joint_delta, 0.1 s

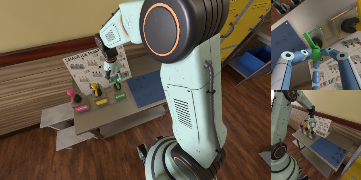R joints -17 21 96 -3 55 -11, 470 148 202, 0 0 -100, 86 51 0, 24, tips 0 -20 145, 18 10 145, -16 10 145. Torso joints 275. Base. Head -21 57. Camera 36 184 704, 51 -20 -84, -36 -93 0

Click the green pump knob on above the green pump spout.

R501515504499483501485t500528483i465479473m535479471 B500500500
